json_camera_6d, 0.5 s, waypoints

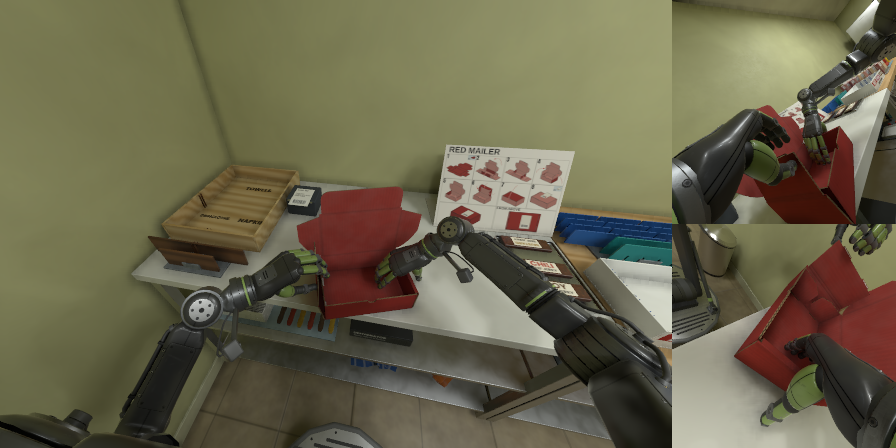R 187 169 662, 3 65 76, -99 13 -7, 96, tips 15 -12 123, 21 107 124, 4 107 125, -13 107 121, -27 102 104. L -41 127 506, 68 25 69, -57 77 28, 29, tips 15 -25 124, 21 -69 125, 4 -69 125, -13 -70 122, -27 -72 109. Base. Camera 581, 0 -75 -66
{"right": {"position": [0.187, 0.169, 0.662], "rotation": [0.141, 0.749, -0.648, -0.990, 0.126, -0.069], "gripper": 0.096, "thumb": [0.015, -0.012, 0.123], "index": [0.021, 0.107, 0.124], "middle": [0.004, 0.107, 0.125], "ring": [-0.013, 0.107, 0.121], "little": [-0.027, 0.102, 0.104]}, "left": {"position": [-0.041, 0.127, 0.506], "rotation": [0.468, 0.581, -0.666, -0.569, 0.775, 0.275], "gripper": 0.029, "thumb": [0.015, -0.025, 0.124], "index": [0.021, -0.069, 0.125], "middle": [0.004, -0.069, 0.125], "ring": [-0.013, -0.070, 0.122], "little": [-0.027, -0.072, 0.109]}, "base": [0.000, 0.000, 0.000]}

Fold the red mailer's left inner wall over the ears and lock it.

{"right": {"position": [0.188, 0.176, 0.667], "rotation": [0.145, 0.743, -0.654, -0.988, 0.149, -0.049], "gripper": 0.096, "thumb": [0.015, -0.013, 0.123], "index": [0.021, 0.106, 0.124], "middle": [0.004, 0.111, 0.125], "ring": [-0.013, 0.106, 0.122], "little": [-0.028, 0.104, 0.102]}, "left": {"position": [-0.120, 0.168, 0.520], "rotation": [0.470, 0.580, -0.665, -0.567, 0.776, 0.275], "gripper": 0.028, "thumb": [0.015, -0.026, 0.124], "index": [0.022, -0.069, 0.126], "middle": [0.004, -0.069, 0.125], "ring": [-0.013, -0.071, 0.122], "little": [-0.027, -0.072, 0.109]}, "base": [0.000, 0.000, 0.000]}
